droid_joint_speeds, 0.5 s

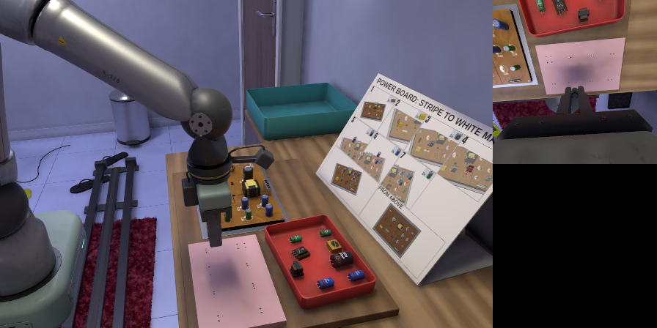R joints 36 9 16 113 -3 58 -19, 433 -156 117, 0 0 -100, 1 -100 0, 12. Torso joints 341. Base. Camera 381 -693 561, 17 85 -49, 98 -21 -1

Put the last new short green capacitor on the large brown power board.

[-0.37, 0.00, 0.17, 0.00, -0.04, 0.01, 0.57, 0.90, 0.000, 0.000, 0.000, 0.000]
